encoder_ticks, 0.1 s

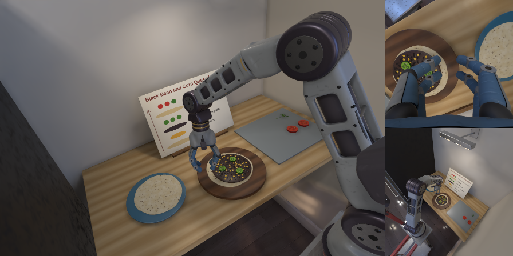R joints -13 23 105 10 60 -52, 768 146 107, -15 13 -98, 52 85 3, 30, tips 18 -23 147, 18 23 147, -18 23 147, -18 -23 147. Torso joints 375. Camera 261 474 698, 71 -42 -57, -58 -80 -14
1904,2309,3238,2167,2730,1458,30,18,-23,147,18,23,147,-18,23,147,-18,-23,147,375

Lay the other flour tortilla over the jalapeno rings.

1842,2349,3165,2131,2728,1444,30,18,-23,147,18,23,147,-18,23,146,-18,-23,147,375
